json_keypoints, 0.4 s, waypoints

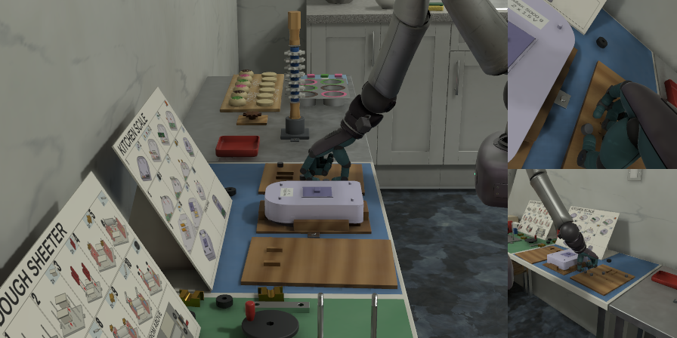R 485 9 18, -1 0 -100, 99 16 -1, 13, tips 17 27 106, 17 67 108, 6 43 74, -10 40 66, -21 40 59. Base. Camera 60 1636 641, 33 -89 -33, -94 -34 -2
{"arm": {"points": [486.1, 8.9, 137.6, 469.0, 6.1, 17.7, 501.7, 11.6, 17.5], "thumb": [17.4, 27.1, 106.0], "index": [17.4, 67.4, 107.6], "middle": [6.4, 43.3, 74.3], "ring": [-9.7, 39.9, 66.3], "little": [-21.1, 39.5, 59.2]}, "base": [0.0, 0.0, 0.000]}

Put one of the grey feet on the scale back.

{"arm": {"points": [485.4, 9.9, 123.1, 469.5, 6.6, 3.0, 502.3, 12.0, 3.1], "thumb": [17.4, 27.0, 106.0], "index": [17.4, 67.7, 107.6], "middle": [6.4, 43.2, 73.8], "ring": [-9.7, 40.0, 66.4], "little": [-20.9, 39.5, 59.3]}}
